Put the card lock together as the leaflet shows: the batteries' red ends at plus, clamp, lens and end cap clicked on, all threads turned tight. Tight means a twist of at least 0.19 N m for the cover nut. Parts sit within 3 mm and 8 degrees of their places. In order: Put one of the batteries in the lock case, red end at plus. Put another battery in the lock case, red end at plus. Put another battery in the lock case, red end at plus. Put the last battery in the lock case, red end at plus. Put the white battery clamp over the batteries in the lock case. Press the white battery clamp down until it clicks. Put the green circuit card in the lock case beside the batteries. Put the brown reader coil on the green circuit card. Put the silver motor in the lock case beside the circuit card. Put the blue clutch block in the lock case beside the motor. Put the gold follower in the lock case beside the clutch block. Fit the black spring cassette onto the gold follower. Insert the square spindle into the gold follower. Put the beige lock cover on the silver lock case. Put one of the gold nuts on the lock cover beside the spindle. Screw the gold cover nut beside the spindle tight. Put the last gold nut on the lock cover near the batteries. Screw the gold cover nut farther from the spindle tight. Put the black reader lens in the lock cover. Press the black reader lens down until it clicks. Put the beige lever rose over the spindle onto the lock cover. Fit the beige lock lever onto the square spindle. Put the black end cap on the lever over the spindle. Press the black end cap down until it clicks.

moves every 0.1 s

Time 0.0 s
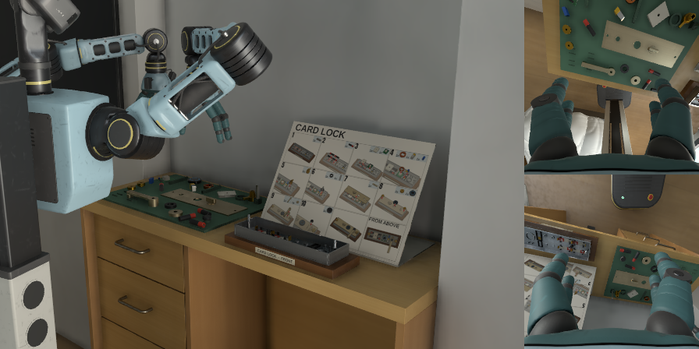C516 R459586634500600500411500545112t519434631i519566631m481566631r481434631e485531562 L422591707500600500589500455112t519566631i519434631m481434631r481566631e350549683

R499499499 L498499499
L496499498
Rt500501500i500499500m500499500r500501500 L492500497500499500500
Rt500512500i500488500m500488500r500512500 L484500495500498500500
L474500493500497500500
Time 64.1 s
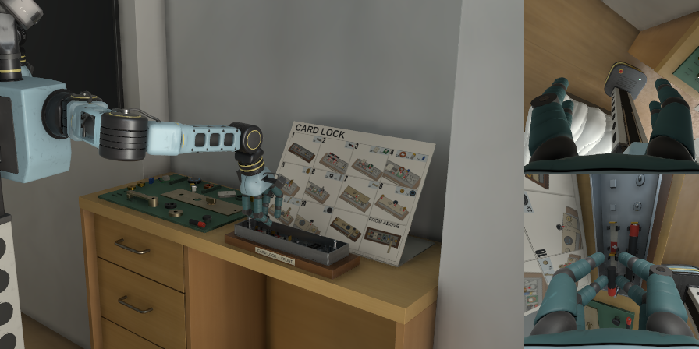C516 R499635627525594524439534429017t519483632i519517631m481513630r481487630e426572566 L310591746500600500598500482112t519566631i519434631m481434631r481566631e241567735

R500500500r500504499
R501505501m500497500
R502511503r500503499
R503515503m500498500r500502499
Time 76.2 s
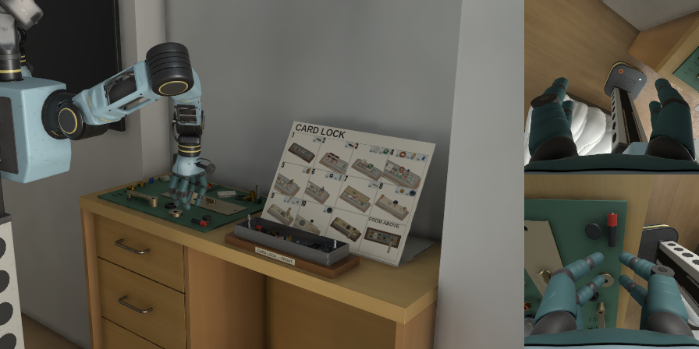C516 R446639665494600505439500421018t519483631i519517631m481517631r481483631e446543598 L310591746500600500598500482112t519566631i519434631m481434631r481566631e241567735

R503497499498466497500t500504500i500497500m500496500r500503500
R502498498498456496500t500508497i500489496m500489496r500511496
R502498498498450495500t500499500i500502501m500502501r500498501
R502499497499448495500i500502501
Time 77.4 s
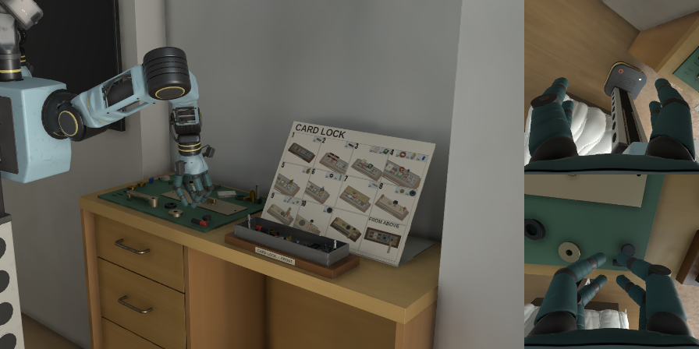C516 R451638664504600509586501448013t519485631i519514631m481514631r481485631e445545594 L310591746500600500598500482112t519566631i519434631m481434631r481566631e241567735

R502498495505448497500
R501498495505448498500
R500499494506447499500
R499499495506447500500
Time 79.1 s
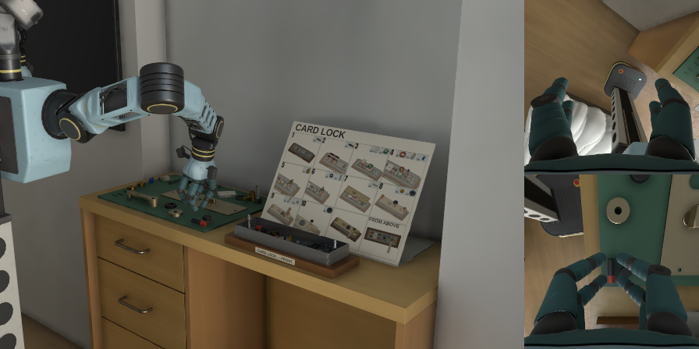C516 R451638661481597516565500576013t519485631i519514631m481514631r481485631e443552586 L310591746500600500598500482112t519566631i519434631m481434631r481566631e241567735

R499507499t500505500i500496500m500496500r500505500
R498513499
R498518498i500496500m500496500
R498517498t500505498i500491497m500491497r500509496
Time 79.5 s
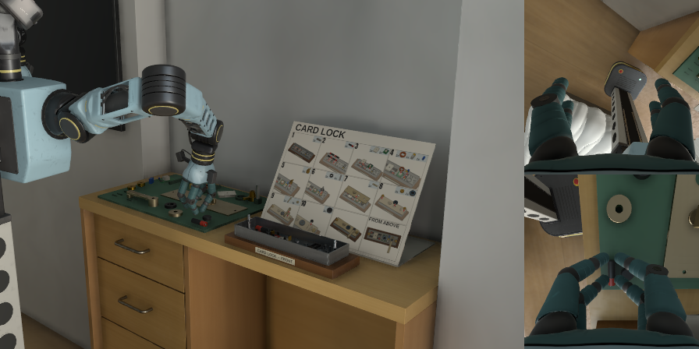C516 R451642661481597516566500576005t519490631i519511631m481511631r481489631e444553587 L310591746500600500598500482112t519566631i519434631m481434631r481566631e241567735

R499514498t500501500i500499500m500499500r500501499
R499511499t500505498i500492497m500492497r500509496
R499507499500500499500t500499501i500502501m500502501r500498501
R499504500
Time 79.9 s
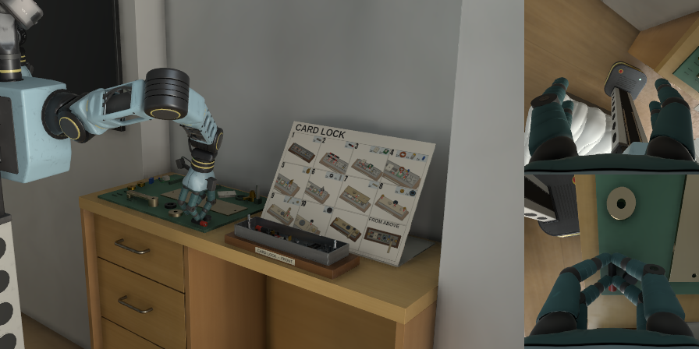C516 R451646661482597516565500576000t519493630i519507630m481507630r481494629e446555587 L310591746500600500598500482112t519566631i519434631m481434631r481566631e241567735

R496502502t500498501
R494501505i500502501r500498501
R491501506m500501501
R490500507m500501501
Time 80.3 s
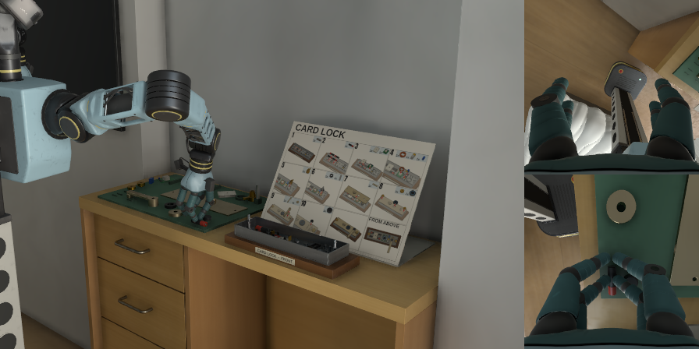C516 R449647662482597516565500576002t519491631i519509631m481509631r481491631e446556588 L310591746500600500598500482112t519566631i519434631m481434631r481566631e241567735

R490500507m500501501
R491500507
R493500505
R496499503m500499500
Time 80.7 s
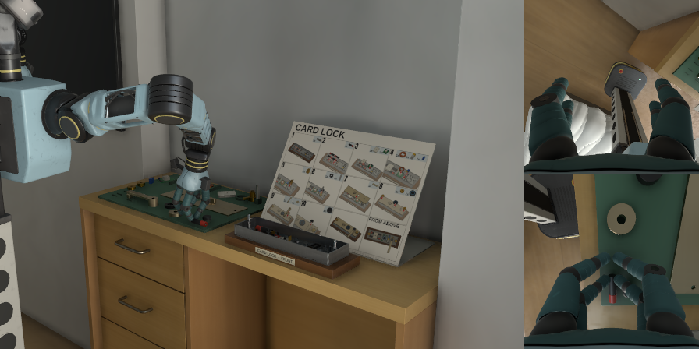C516 R446647665482597515566500576003t519491631i519509631m481511632r481490631e447558589 L310591746500600500598500482112t519566631i519434631m481434631r481566631e241567735

R498497501
R499494500
R499490499
R499486499
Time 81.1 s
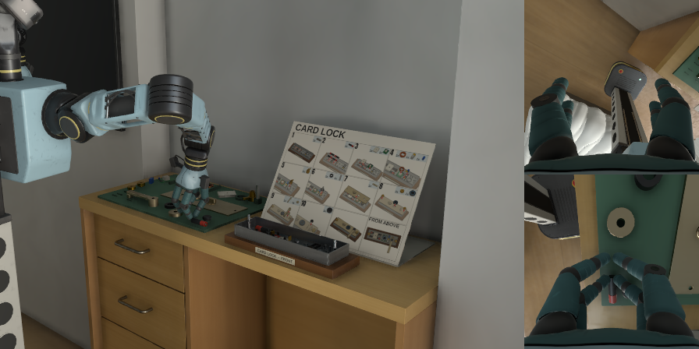C516 R446645665482597516566500576003t519491631i519509631m481510632r481490631e447558588 L310591746500600500598500482112t519566631i519434631m481434631r481566631e241567735

R499485500498500498500
R499485501495499495500t500494500i500506500m500506499r500494500
R500486502493498492500t500491500i500509500m500509499r500491500
R499487502493498491500m500508500
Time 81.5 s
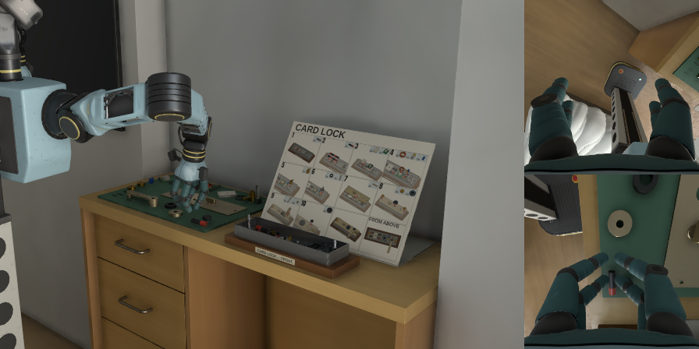C516 R446640665486598511565500576011t519486631i519513631m481514631r481487631e447557589 L310591746500600500598500482112t519566631i519434631m481434631r481566631e241567735

R498490501494498493500t500495500m500505500
R498493499496499495500
R498498499
R499502499
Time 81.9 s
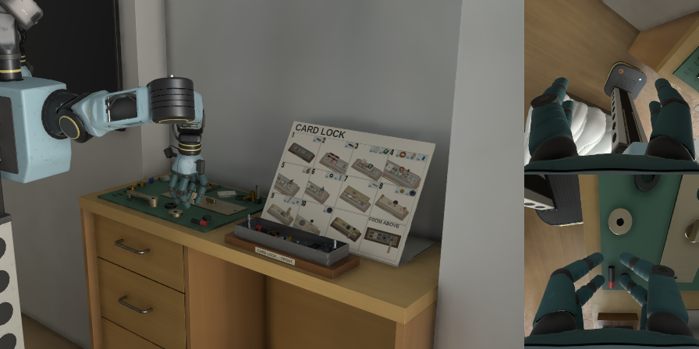C516 R446638665493600506564500577021t519482631i519518631m481518631r481482631e448559590 L310591746500600500598500482112t519566631i519434631m481434631r481566631e241567735

R499503499
R499503499
hold
hold
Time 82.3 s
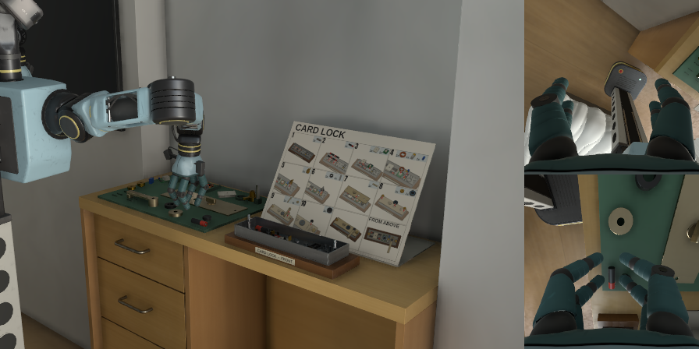C516 R446639665493600506564500577021t519481631i519518631m481518631r481482631e448559590 L310591746500600500598500482112t519566631i519434631m481434631r481566631e241567735

hold
R503498496502500503500t500504500i500496500m500496500r500504500
R508496493504501505500t500506498i500490497m500490497r500510497
R512494490506502507500t500503500i500497500m500497500r500504500
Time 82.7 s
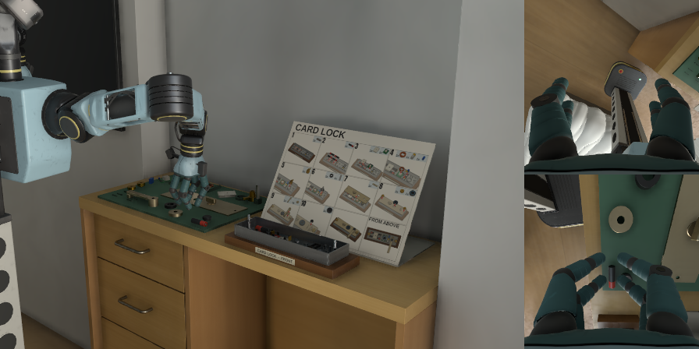C516 R447639664490599508564500577012t519485630i519513630m481514630r481486630e447557589 L310591746500600500598500482112t519566631i519434631m481434631r481566631e241567735

R512494489508502508500t500508498i500488496m500488496r500512496
R510496490507502507500t500498501i500502501m500502501r500498501
R507498492505501505500t500505498i500491497m500491497r500509497
R504500495t500497501i500506502m500505502r500494502
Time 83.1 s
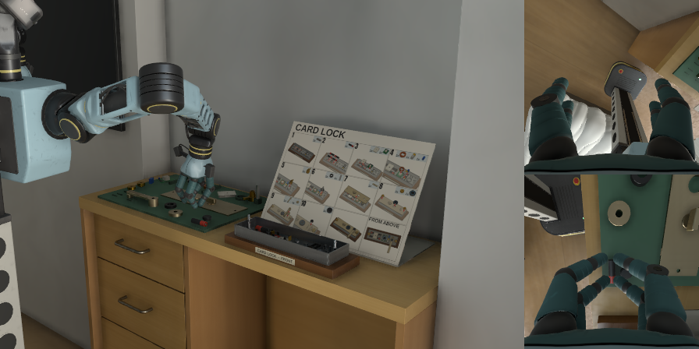C516 R450637662483597515565500576004t519488630i519509629m481509629r481491629e443552586 L310591746500600500598500482112t519566631i519434631m481434631r481566631e241567735

R502502498t500498501i500505502
R500503499500500501500
R499503499
hold
